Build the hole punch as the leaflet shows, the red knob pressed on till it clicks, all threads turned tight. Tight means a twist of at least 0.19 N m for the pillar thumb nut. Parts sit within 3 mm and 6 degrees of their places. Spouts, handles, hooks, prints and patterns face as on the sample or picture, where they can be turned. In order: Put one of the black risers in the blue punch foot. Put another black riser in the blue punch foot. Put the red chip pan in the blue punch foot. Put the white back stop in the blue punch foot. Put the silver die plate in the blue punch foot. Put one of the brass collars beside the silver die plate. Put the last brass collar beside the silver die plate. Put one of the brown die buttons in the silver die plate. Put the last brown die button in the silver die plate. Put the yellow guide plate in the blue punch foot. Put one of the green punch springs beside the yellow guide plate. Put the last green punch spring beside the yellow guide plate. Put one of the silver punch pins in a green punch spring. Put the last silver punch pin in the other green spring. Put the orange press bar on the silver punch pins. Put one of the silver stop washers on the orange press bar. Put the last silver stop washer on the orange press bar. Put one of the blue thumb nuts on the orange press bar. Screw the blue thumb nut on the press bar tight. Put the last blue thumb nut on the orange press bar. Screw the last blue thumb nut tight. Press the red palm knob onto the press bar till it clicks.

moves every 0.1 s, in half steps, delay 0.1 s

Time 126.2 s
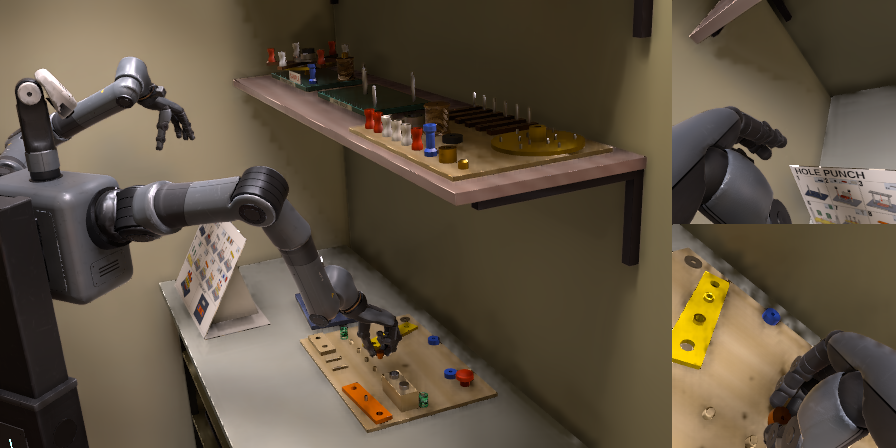C519 R510719668499600501594501535014t517531623i525561624m506563624r487540561e460603606 L385612775500600500451499413096t517513622i529394623m506393625r482393621e292605762

R466462596r500501498
R467464599r500501498
R468466597
R465464598500502500500r500501499
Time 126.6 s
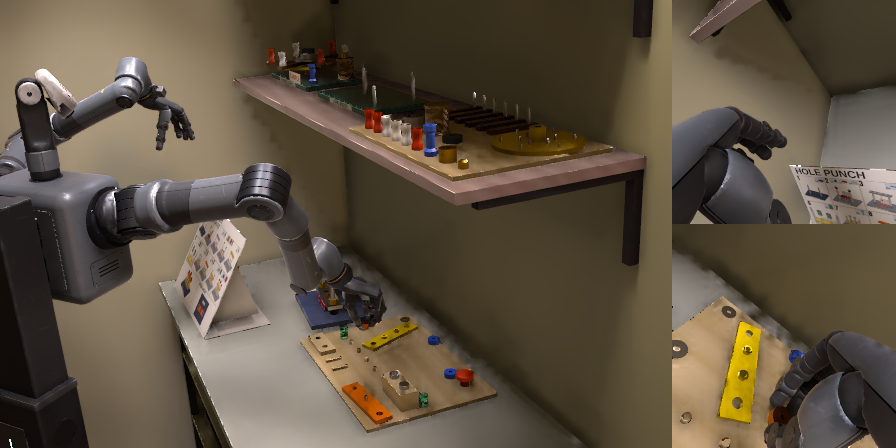C519 R503710689498600500594501535014t516532623i525561624m506563624r487541558e462603612 L385612775500600499451499413096t517513622i529394623m506393625r482393621e292605762

R464464600e517506561
R465464598e514500568
R467464599
R467464599
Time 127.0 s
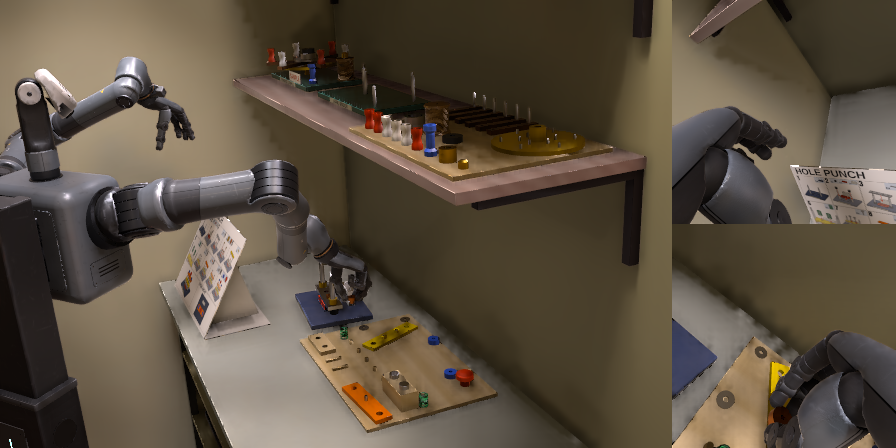C519 R495702711498600500594501534014t516532623i525561624m506563624r487542557e465604625 L385612775500600500451499413096t517513622i529394623m506393625r482393621e292605762

R467466599
R467468599501502498500
R465470598
R465486598e489508588
